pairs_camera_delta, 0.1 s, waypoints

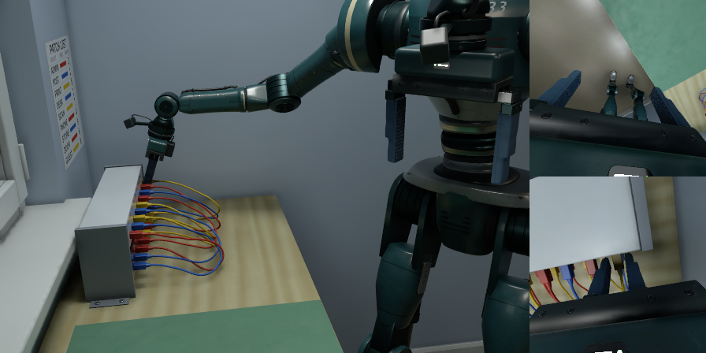R -314 5 1468, -30 92 27, -14 -32 94, 24. L 198 -18 601, 4 94 33, -73 -20 65, 110. Base. Camera 615, -4 -94 -33

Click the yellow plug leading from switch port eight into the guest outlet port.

R: position x=+0 y=+0 z=+0 rotation rx=-0.1 ry=+0.0 rz=+0.0 grip=+2 | L: position x=+0 y=+0 z=+0 | base forward=+0 left=+0 turn_left=+0.0
